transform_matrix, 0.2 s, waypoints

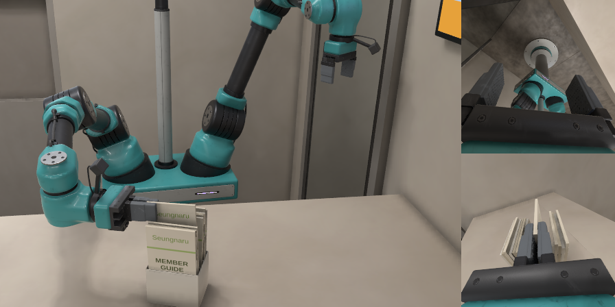R 873 -137 206, 40 91 3, 92 -40 -2, 5. L 419 454 340, -1 0 -100, 54 -84 0, 94. Camera 1820 -218 733, -89 23 -39, 24 97 2
right matrix: 0.003 0.915 0.403 0.873 -0.032 -0.402 0.915 -0.137 0.999 -0.016 0.028 0.206; gripper: 0.005
left matrix: 0.840 0.543 -0.010 0.419 0.543 -0.840 -0.002 0.454 -0.009 -0.004 -1.000 0.340; gripper: 0.094

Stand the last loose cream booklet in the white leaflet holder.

right matrix: 0.010 0.915 0.403 0.874 -0.016 -0.403 0.915 -0.133 1.000 -0.016 0.011 0.190; gripper: 0.020
